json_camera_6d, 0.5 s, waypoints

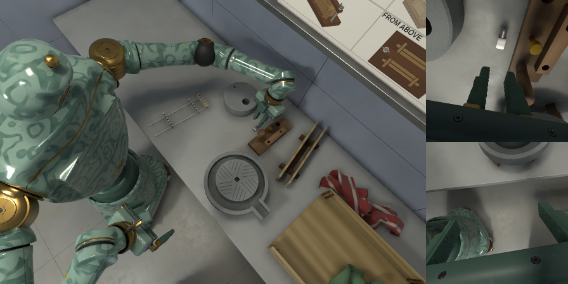R -162 213 709, 35 -3 93, 73 63 -25, 110. L 182 -89 1007, -24 52 82, 59 75 -30, 22. Base. Camera 982, 2 -40 -92
{"right": {"position": [-0.162, 0.213, 0.709], "rotation": [0.585, -0.772, -0.248, 0.730, 0.635, -0.255], "gripper": 0.110}, "left": {"position": [0.182, -0.089, 1.007], "rotation": [0.766, -0.414, 0.491, 0.595, 0.746, -0.299], "gripper": 0.022}, "base": [0.000, 0.000, 0.000]}

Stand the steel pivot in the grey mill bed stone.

{"right": {"position": [-0.162, 0.213, 0.709], "rotation": [0.585, -0.772, -0.249, 0.730, 0.635, -0.254], "gripper": 0.110}, "left": {"position": [0.199, -0.088, 1.038], "rotation": [0.766, -0.416, 0.490, 0.596, 0.745, -0.300], "gripper": 0.022}, "base": [0.000, 0.000, 0.000]}
